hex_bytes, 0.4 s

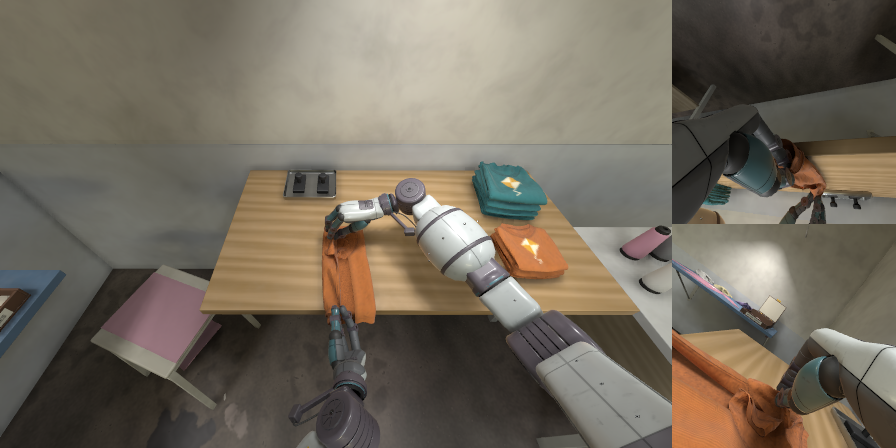R -5 618 514, -54 84 0, -84 -54 -8, 0, tips 21 51 154, 25 68 156, 6 63 156. L 6 645 271, -19 -9 98, -41 -90 -17, 0, tips 22 -46 154, 32 -63 155, 6 -57 153. Base. Head 0 48. Camera 671, 0 74 67, 100 0 0

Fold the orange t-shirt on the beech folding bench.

8047B68547937F8801FF080080080080080080080080080080F7B87EB79B7AC9FBFFF800800800800800800800800800800800800800800
